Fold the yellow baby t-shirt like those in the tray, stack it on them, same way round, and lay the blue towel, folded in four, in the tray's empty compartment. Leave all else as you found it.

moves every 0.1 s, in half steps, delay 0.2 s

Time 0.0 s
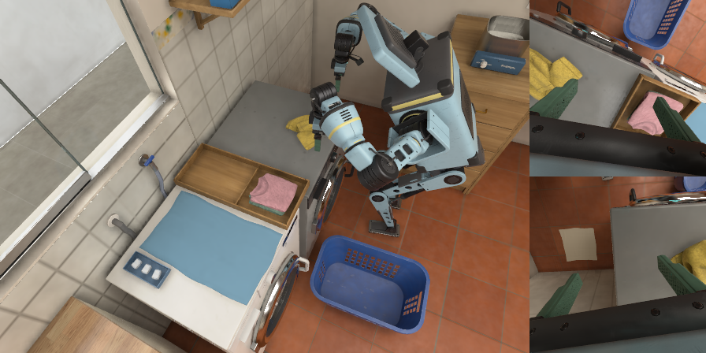C554 R571760571499600500470499405110e607718638 L536736462500600500471500404110e573711402

hold
R494496488 L487492487500494503500
R485490471 L466480466500486510500e498518493
R478484456 L452474454502482514500e496526492
R478484453 L448474450502480514500
R477484455 L449472451501480516500
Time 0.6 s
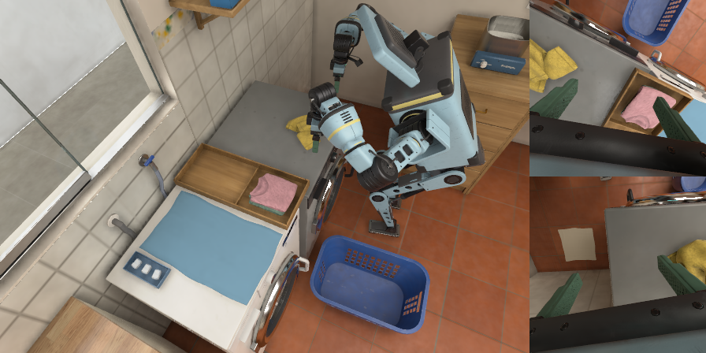C554 R569758567499600500470499405110e605717635 L532733458495600500477499403110e573712401

R477484457500500500500 L451470452501480516500
R478486456 L450470450501480516500
R477486455 L449470448501482516500
R476484456e480482454 L449472451501480516500
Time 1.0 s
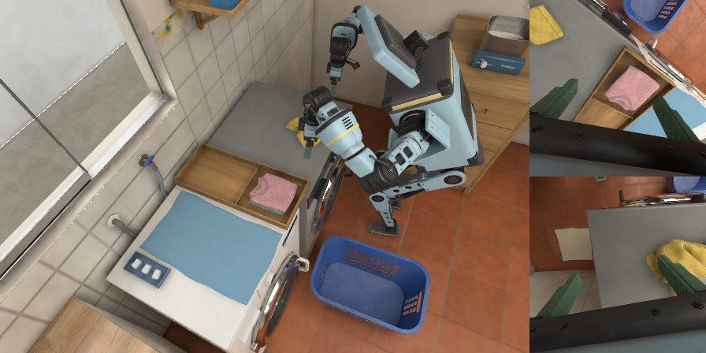C554 R564754557500600500470500405110e598714626 L520727447485599500492499400110e573714400

R477484457 L449472451501480516500
R484490468500500500500 L462478464500486513500
R494496485 L484490485
hold
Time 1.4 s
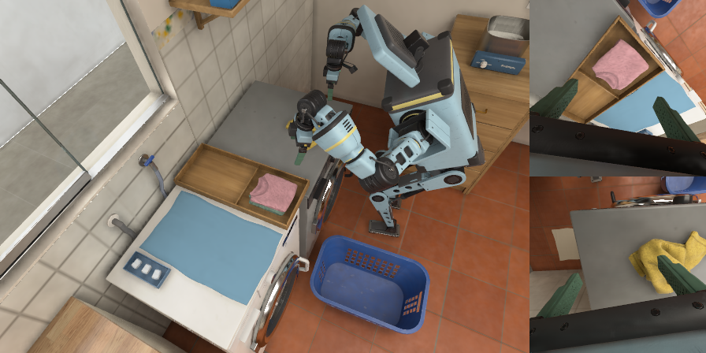C554 R559751547500600500470500405110e593711616 L510721436474597498507500400110e573713400

hold
hold
hold
L509516524498512496500
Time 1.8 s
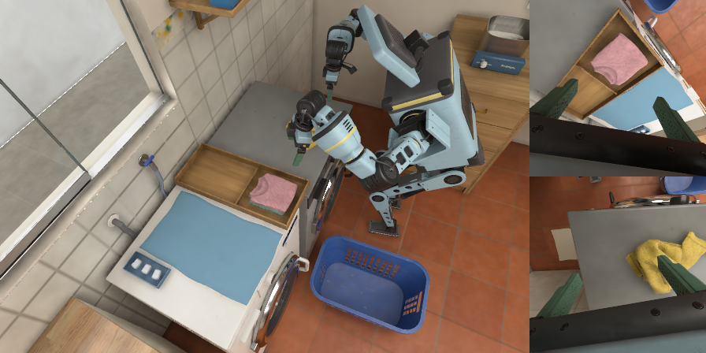C554 R558751546500600500470500405110e593711614 L509720436472596498508500400110e573713400

L518532552498526493500
L523538563496532492500
L524536561496534492497e494502505
L524534561498534493500
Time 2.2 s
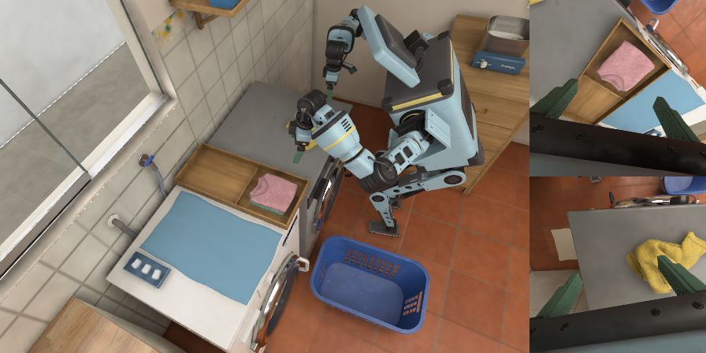C554 R558751546500600500470500405110e593711614 L512726444476597500492498400110e572715401

L524536561496532492500
L524536561496532492500
L524536561497532490497
L522536560497532490500
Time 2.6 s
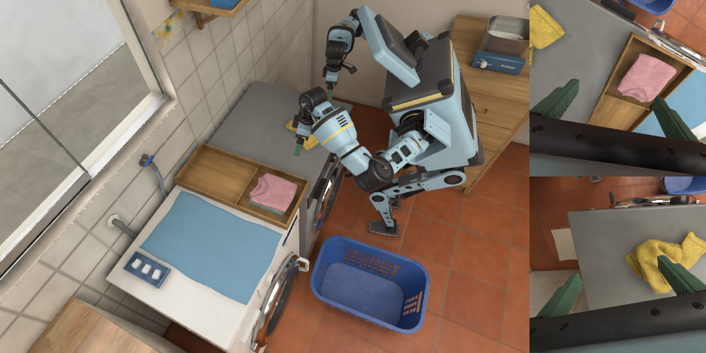C554 R558751546500600500470500405110e593711614 L516733456481598501471496405107e570715402

L522536560496532492500e483498519
L525536559498532493500e483496522
L525536559498532493500e481496525
R500500500 L522536560496532492500
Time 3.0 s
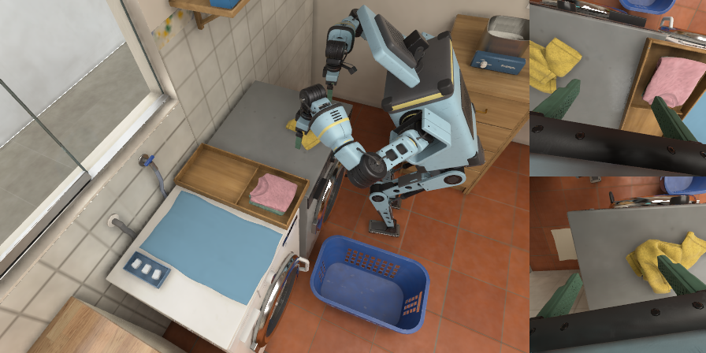C554 R558751546500600500470500405110e593711614 L522741469488599502448496415104e566715407

L522534560496532492497
L523536558496532492500
L523536558498532493500
L523536558499532492500
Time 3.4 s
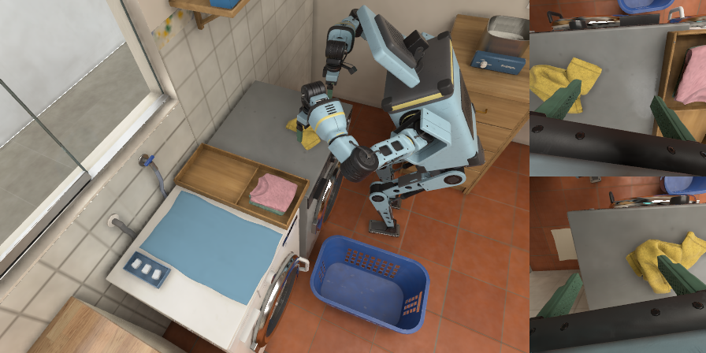C554 R558751546500600500470500405110e593711614 L527748482494600502428497430101e561715413

L522532554498530493500
L513520535498518496500
hold
hold
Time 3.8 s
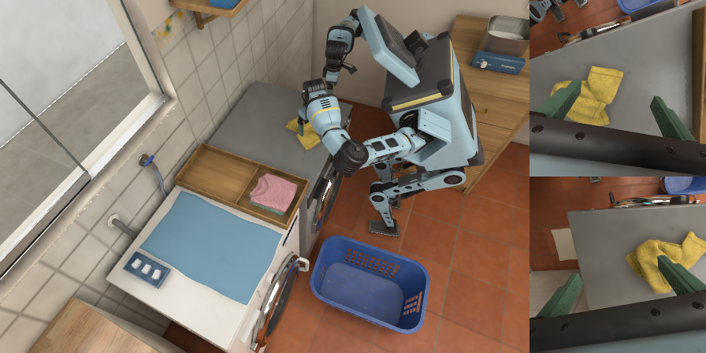C554 R558751546500600500470500405110e593711614 L531756494499600500414499448101e555716422

hold
hold
R500500503 L502500501 B500501500
R504500505 L505500504 B501502500
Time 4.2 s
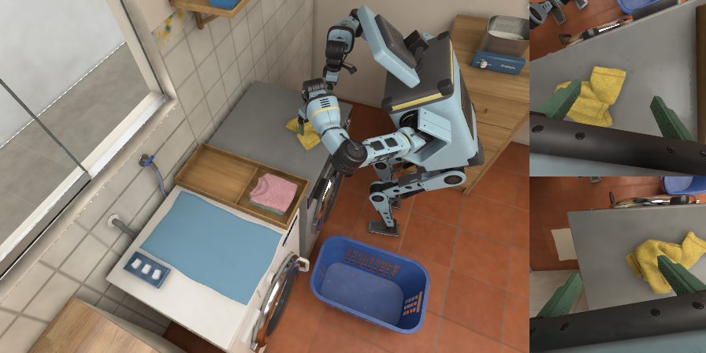C554 R558751546500600500470500404110e593711614 L532756494500600500414500449101e554717423

R506500505 L506500505 B502504500
R508500509 L508500509e501490506 B504505500
R510500510 L510500510 B504507500
R513500513 L513500513 B505508500
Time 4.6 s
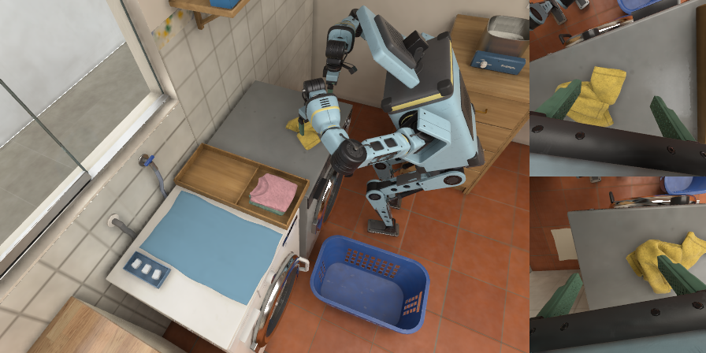C554 R558751547500600500470500405110e592711614 L532756495500600500414500449101e554716423

R517500513 L517500513 B505509500
R518500516 L518500516 B506510500
R519500517 L518500519 B507511500
R521500519 L521500519 B507512500
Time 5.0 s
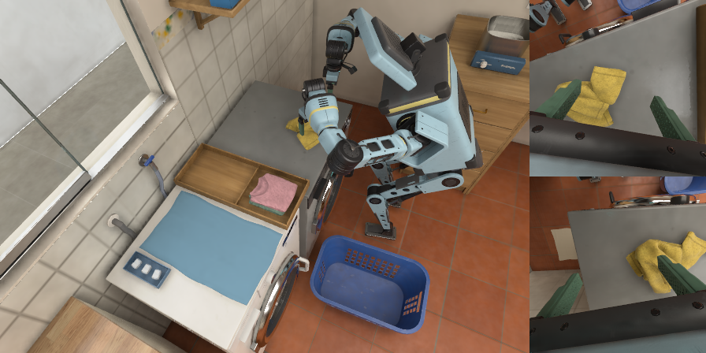C554 R558751547500600500470500405110e591711615 L532756495499600500414500449101e551715422

R521500519 L523500520 B507513500
R523500520 L523500520 B508514500
R523500523 L524500521 B509514500
R522500524 L523502523 B508514500
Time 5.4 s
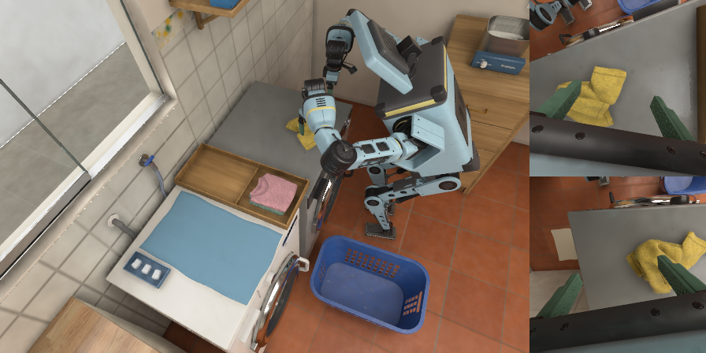C554 R558751546500600500470500405110e589712615 L532756495499600500414499449101e545714420

R523500523e519494522 L523500523 B508514500
R525500519 L524498521 B508514500
R524500521 L523500520 B508513500
R521500521 L521502521 B508513501
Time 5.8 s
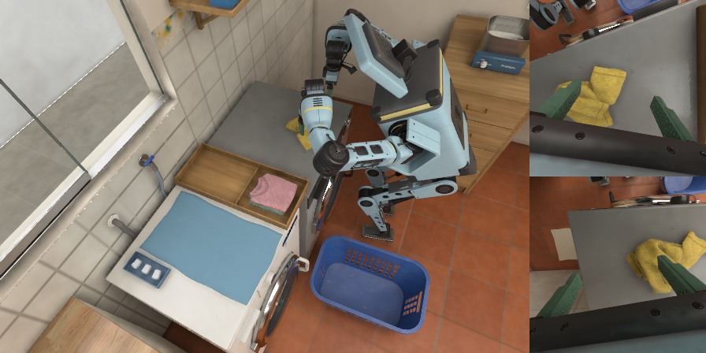C554 R558751546499600500470500405110e588712616 L532756495499600500414499449101e539713419

R520500520 L521500521 B507512501
R519500517 L519500517e500488513 B507511500
R519498515 L519500515 B506510500
R516498515 L516498515 B506510500
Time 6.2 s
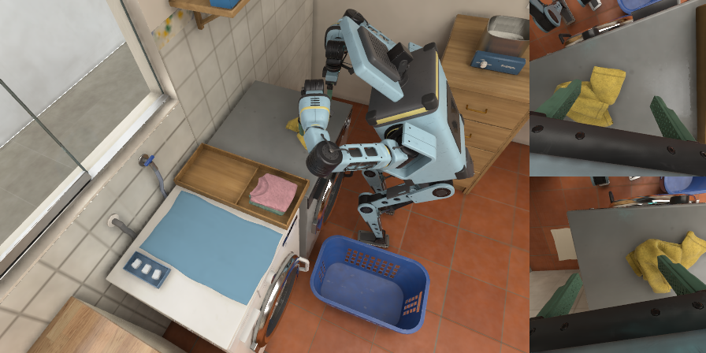C554 R558751546500600500470500404110e587712616 L532756494499600500414500448101e533711418

R515500514 L515498514 B505509500
R511500511 L511500511 B504507500
R508500509 L508500509 B503505500
R507500508 L508500506 B502504500
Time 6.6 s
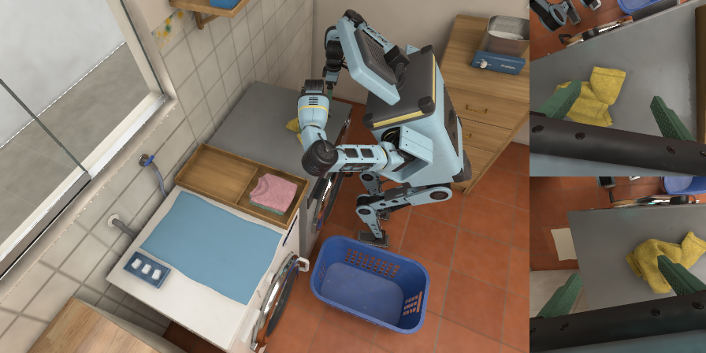C554 R558751546500600500470500404110e586713616 L531756494499600500414500448101e528709418

R505500504 L505500504 B502503500
hold
hold
L502500501
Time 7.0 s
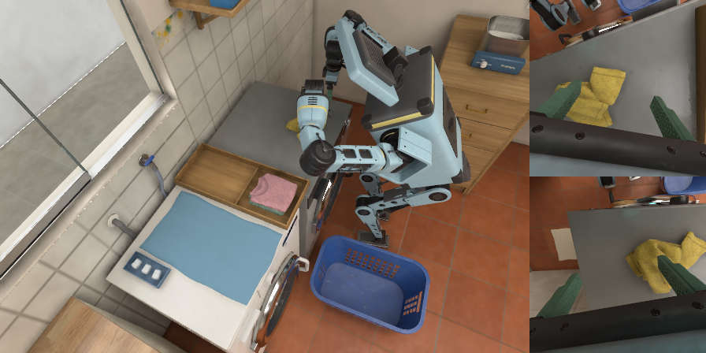C554 R558751546500600500470500404110e585713616 L531756494499600500414500449101e527709418

L502500501
R500500500
hold
hold
R492506501498512499500 L498506503502500501496
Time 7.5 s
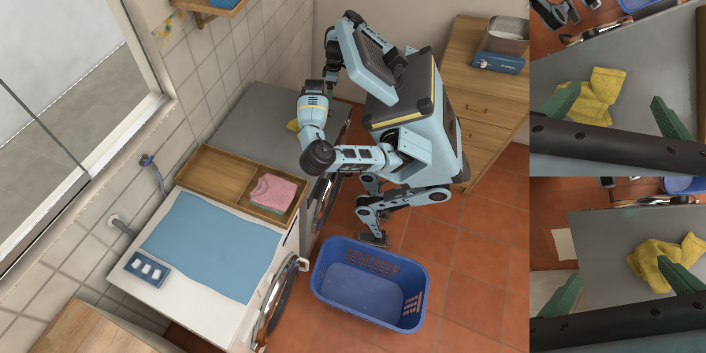C554 R558751546500600500470500404110e585713616 L531756494499600500414500449101e527709418

R484514501497526498495 L497512508505500504494
R482516501497532498500 L496514509506500502500
R483516502497532498497 L496512509506500502500
R483516502495530496500 L495512506505500504500
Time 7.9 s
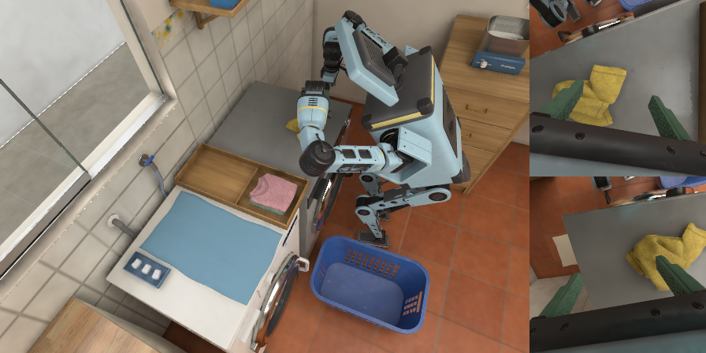C554 R555753546501600498456499410105e585714616 L531758496498600503414500448095e527710418

R482516501495530496500 L495514506505500504495
R482516501497530498500 L494514508506500505500
R482516501497530498495e502500501 L497512508506500502500
R482514501497530498500 L497512508506500502500
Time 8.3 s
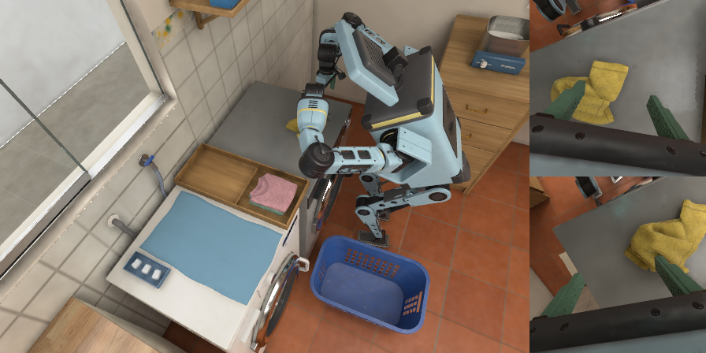C554 R552756547503600495439497421103e585716617 L530760497496600506414499448090e526712418

R482514501497530498500 L496512509505500504495
R482516501497530498500 L494514508505500504500
R482516501497530498495 L496514509506500502500
R482516501495530496500 L497514508506500502500
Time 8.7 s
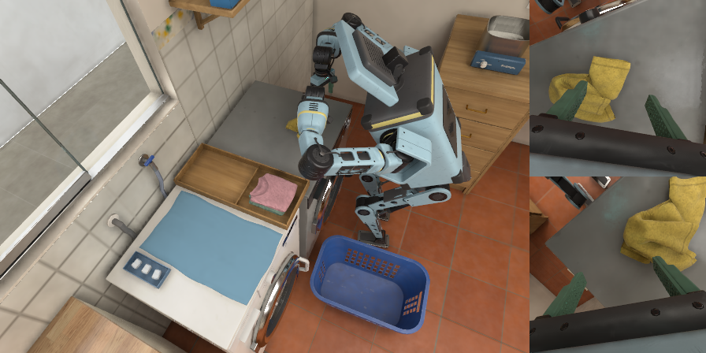C554 R548760547503600492422497438098e585717617 L529763499493599510414499449085e526713417

R482516501495530496500 L497512508506500505495
R482514501497530498500 L495512506506500505500
R482514501497530498495 L494512508505500504500
R480516500497530498500 L496514509505500504500
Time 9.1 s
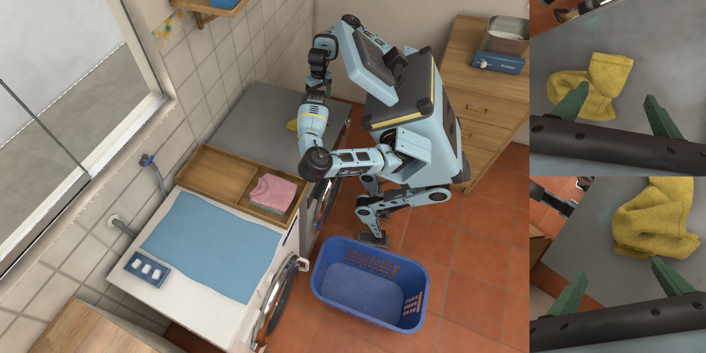C554 R543763547503599487408498460093e584719617 L528766501490598515414500448080e525716416

R480516503497532498500e498502499 L497514508506500502495
R482516501497532498500 L495514506506500502500
R483516499497528498500 L495514506505500504500
R488524499497516498500 L498518506
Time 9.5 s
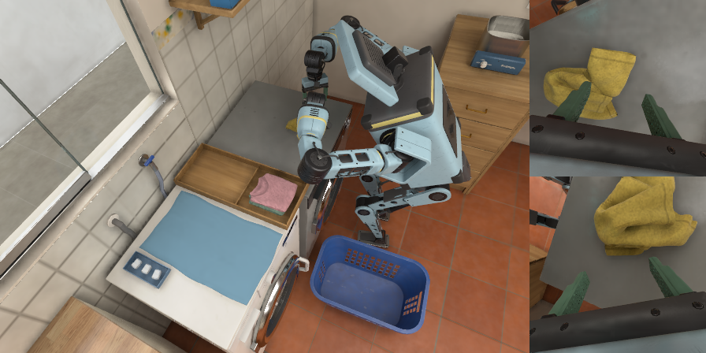C554 R539767548502599484401499483088e584720618 L527769502488597519414500448075e525718416

R494530498500506500497 L500524503
R496534495 L500528500e498506499
R498534493 L500528497
R499532494 L500528500
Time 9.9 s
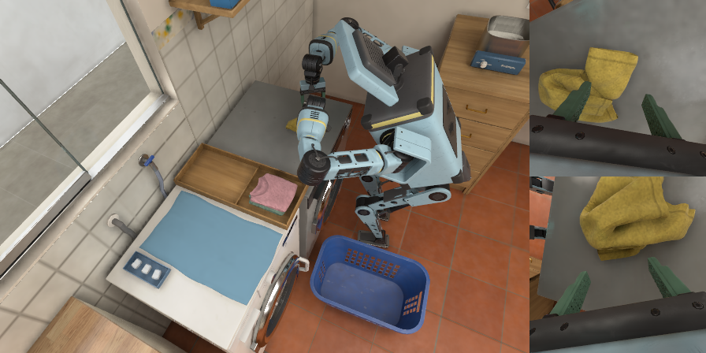C554 R537773547502599483400500491085e583723617 L527775503487597520414500448075e524720416

R498534496 L500530500
R496534495e496512499 L500528500
R498530496e495506496 L500524500
R500520497 L500516500
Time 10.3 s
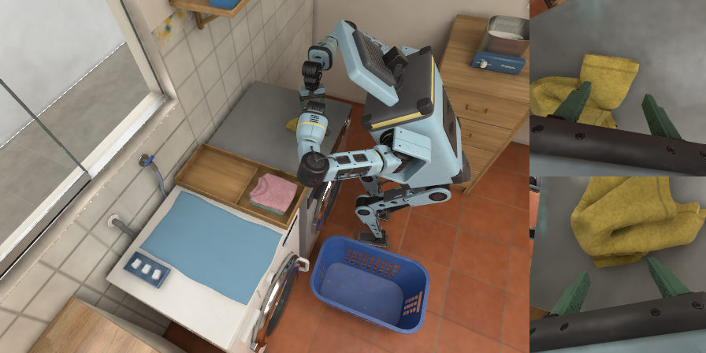C554 R536780546502599483400500491085e581727617 L526781503487597520414500448075e523723416

hold
hold
hold
R500506497 L500506500
R501512496 L499514502
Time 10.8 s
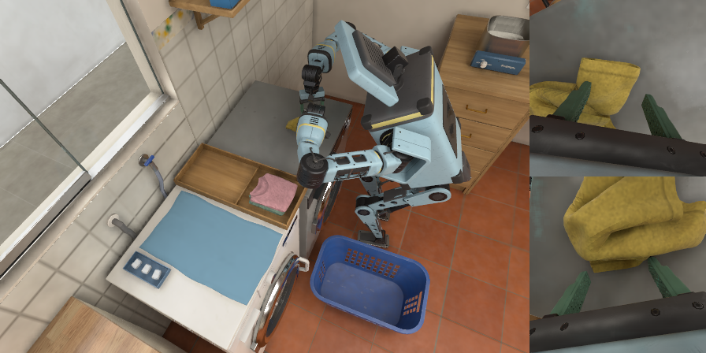C554 R536783546501599483400500491085e581727617 L526783503487597520414500448075e523724416

R504516495 L499516502
R504514495 L499514502
R501514496 L499514502
R501514496 L499514502
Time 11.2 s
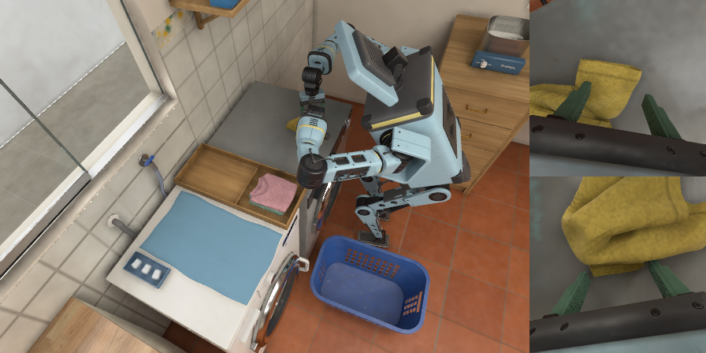C554 R537786545502599483400500491085e581728617 L526785503487597520414500448075e523725417

L499510502
R501504498
R500500500
hold
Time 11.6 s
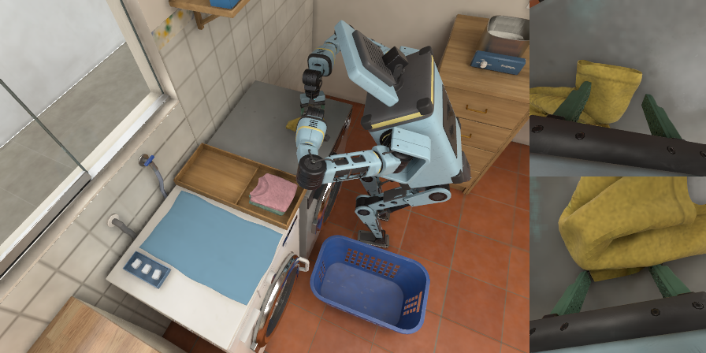C554 R537788544501599483400500491085e580730616 L526788504487597520414500448075e522727417

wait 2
R500504500 L500504500
R500508500 L500506500
R500508500 L500508500
R500506500 L500510500
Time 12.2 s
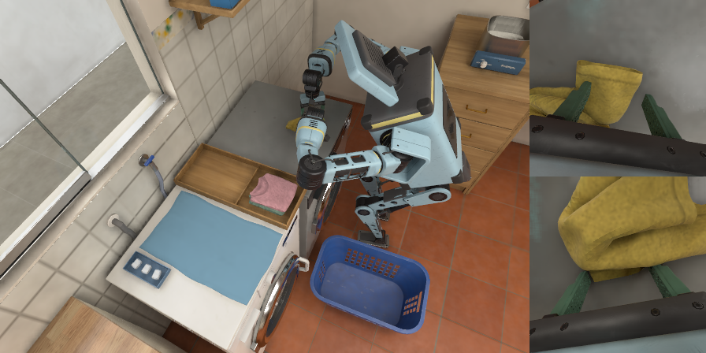C554 R537788544501599483400500491085e580730616 L526788504487597520414500448075e522727417

R500506500
hold
hold
R500502500498498499492 L500506500500500500493
hold
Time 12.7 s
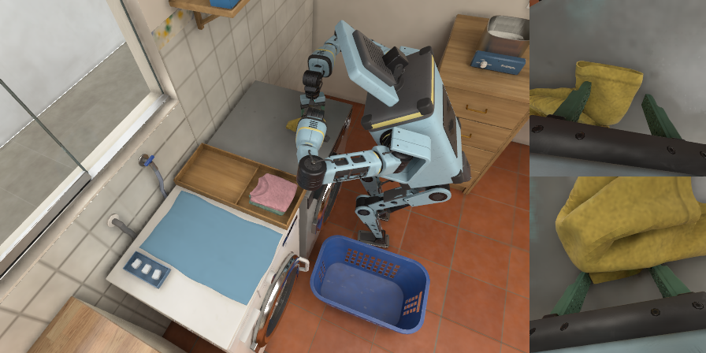C554 R537789544501599483400499491084e580731616 L526789504487597521414500448075e522728417

hold
hold
R500502500501500498490 L498506499497500500492
R500502500501500498490
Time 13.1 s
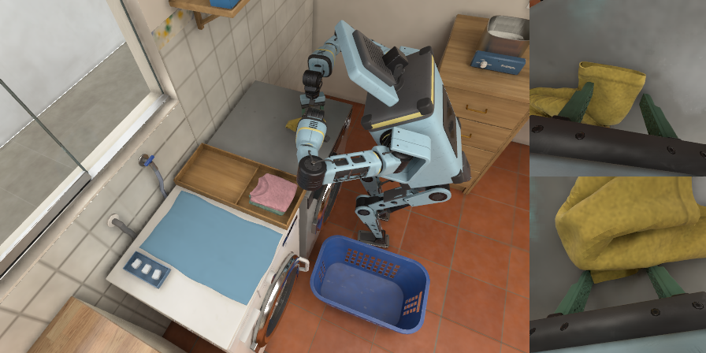C554 R537789544501598482401499490077e580731617 L526789504488597522414501448068e522728417

hold
L498506499499500502500
R500502500500500500490 L498506499499500502490
R500502500500500500490 L497506498499500502490
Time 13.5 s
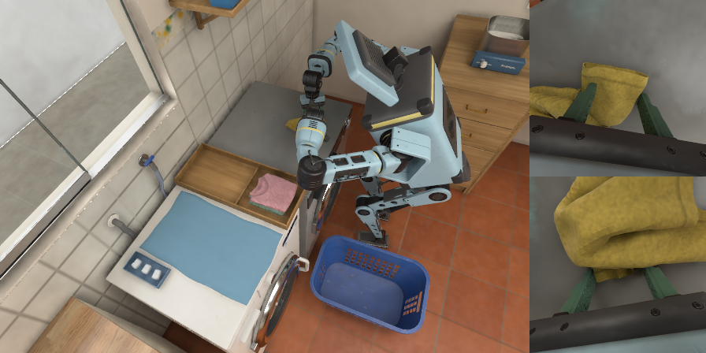C554 R537789544501598483401500490067e580731616 L526789504488597521414501449060e522728417

R499502502500500500503
hold
R500502500
R500502500501500498490 L498506499497500500492
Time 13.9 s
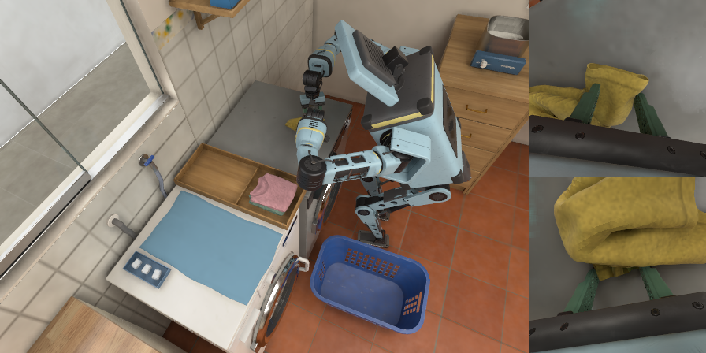C554 R537789544501598482401499490060e580731616 L526789504488597522414501449050e522728417

R500502500501500498490
hold
hold
R500502500500500500490 L498506499499500502492
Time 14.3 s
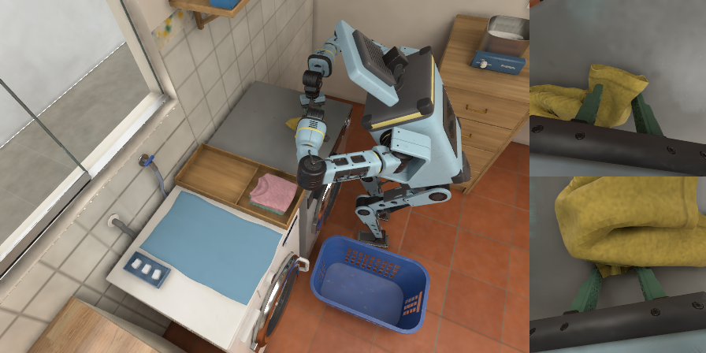C554 R537789544501599483401500490050e580731616 L526789504488597521414500449042e522728417

R500502500500500500490
R500502500498500499490
R500502500498500499503 L497506498498500499503
hold
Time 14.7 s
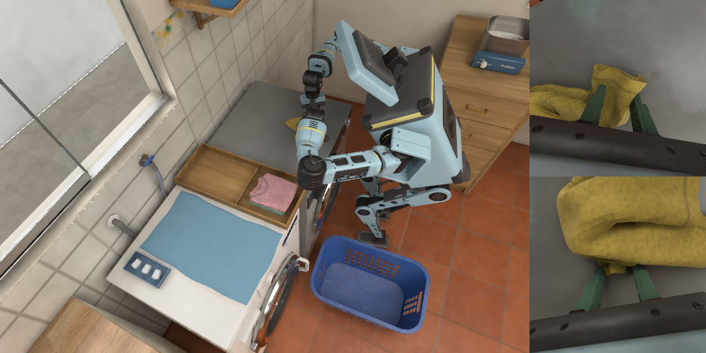C554 R537789544501598482401499490040e580731617 L526789504488597521414500449035e522728417

L498506499499498502500
hold
R497502500501500498490 L500506500499500502490
L498506499498500499490
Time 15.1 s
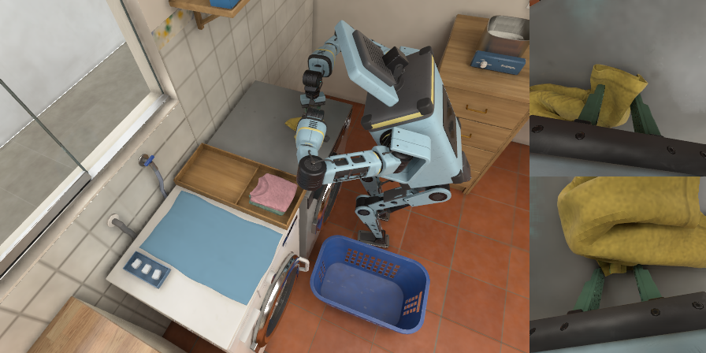C554 R537789544501598482401499490043e580731617 L526789504487597521414500448038e522728417

R500502500
hold
L500506497499500502500
R500502500500500500490 L500506497499500502490
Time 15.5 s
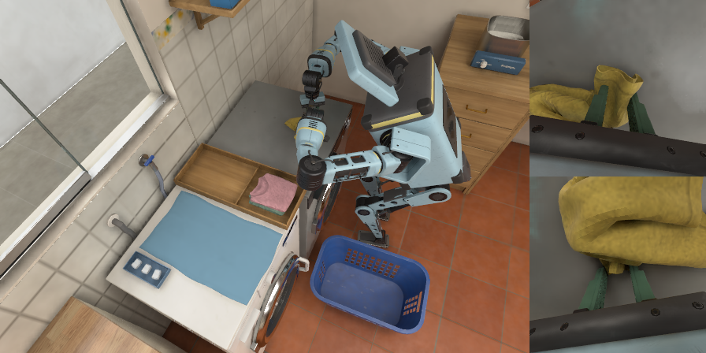C554 R537789544502598483401500490033e580731616 L526789504488597521414501449028e522728417

R500502500500500500490 L498506499499500502490
L498506499498500499504
L498506499498500499500
hold
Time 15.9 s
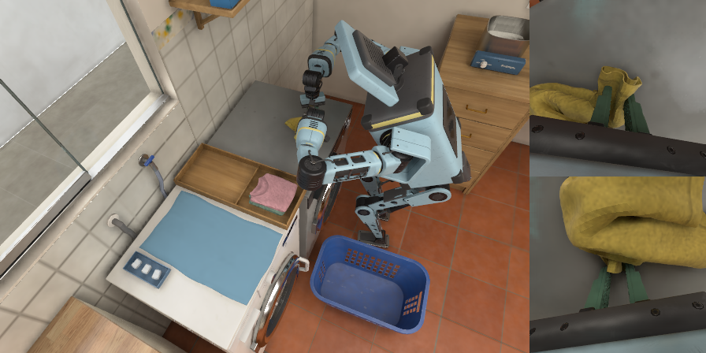C554 R537789544502598483401500490023e580731616 L526789504488597521414500449022e522728417

R498502499500500500490 L500506500499500502490
R498502499500500500490 L500506500499500502490
R500502500500500500504 L500506500500500500490
hold
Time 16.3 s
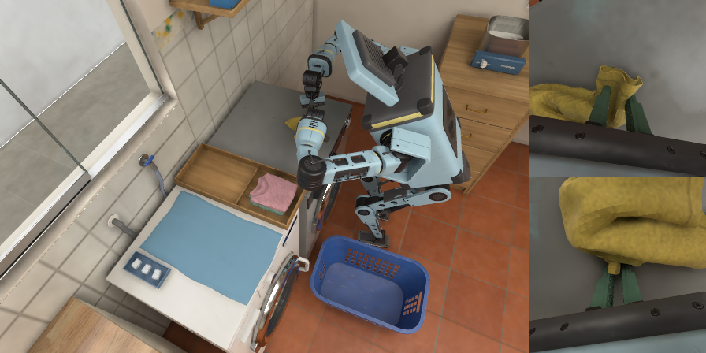C554 R537789544501598483401500490013e580731616 L526789504487597521414500449015e522728417

hold
R499502502500500500491 L498506499498500499493
L498506499497500500493
L498508499
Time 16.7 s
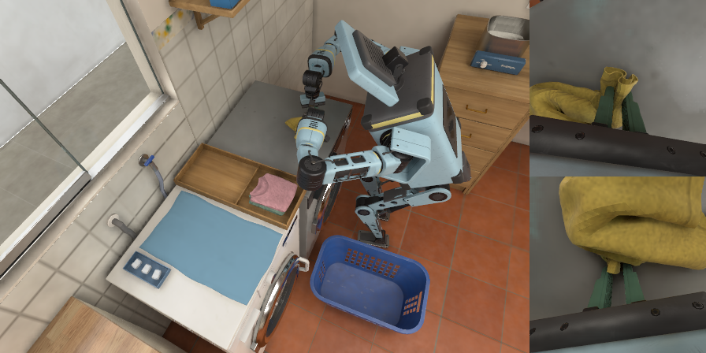C554 R537789544501598483401500490016e580731617 L526789504488597521414500449007e522728417

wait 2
R498502499500500500503
R500500500 L500500500500500500505
hold
L499502502500500500497
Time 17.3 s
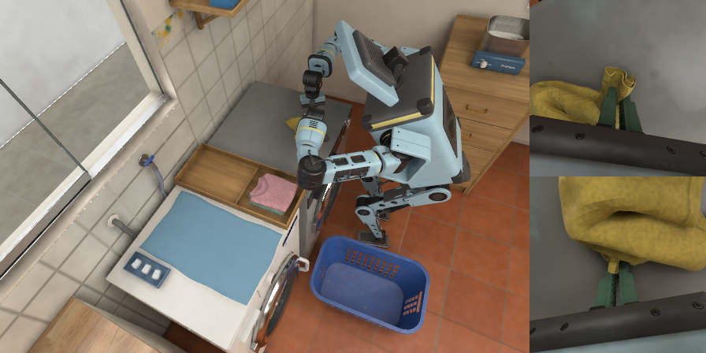C554 R537789544501598483401499490008e580731617 L526789504487597521414500449006e522728417

hold
L500502500
R497502500500500500497
hold
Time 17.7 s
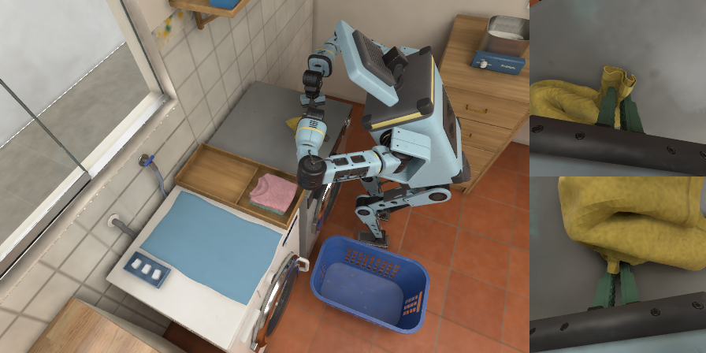C554 R537789544501598483401499490010e580731617 L526788504487597521414500449008e522728417

R500500500
R500500500500500500504
R500502500500500500495
hold
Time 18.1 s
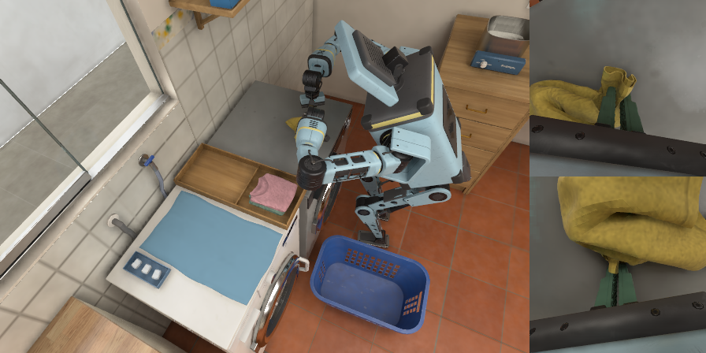C554 R537789544501598482401499490005e580731617 L526788504487597521414500449008e522728417

hold
hold
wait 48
R501486506497504500500 L494488495500508500500
R501470511494506501500 L490474490502516501500
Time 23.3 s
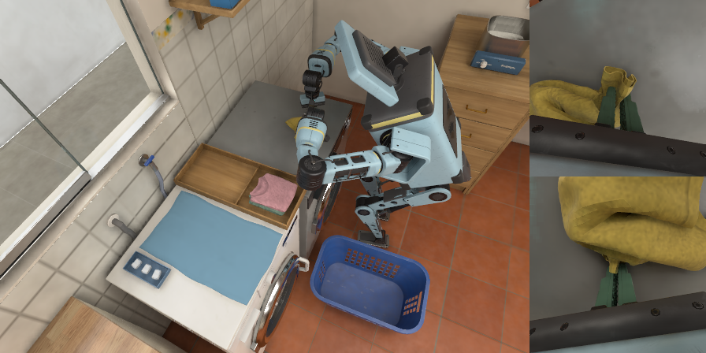C554 R537789544501598482401499490004e580731617 L526788504487597521414500449008e522728417

R503464512494508501500 L489468489503520502495
R503464512494508501500 L490468490503520500500
R503464512494508501500 L489466489503520500500
R503464512494508501500 L489466489503520502500
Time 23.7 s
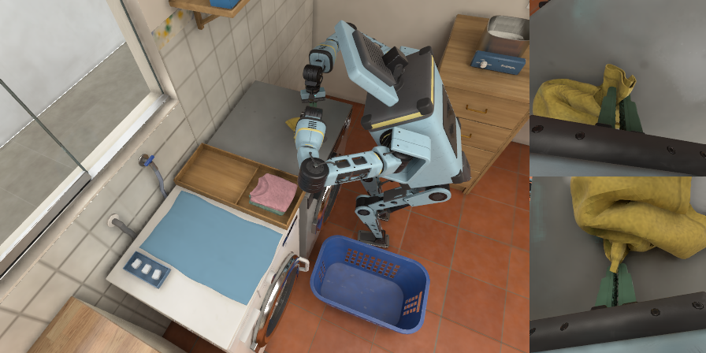C554 R537783546500598479400499495004e583730619 L524783502489597524409500459005e523727413

R499462512495508504500 L490464490503518502500
R497462510495508504500 L490462493503514502500
R496462509495510506500 L490462493505512504500e511484483
R494462511495510506500e518480509 L490462493505512504500
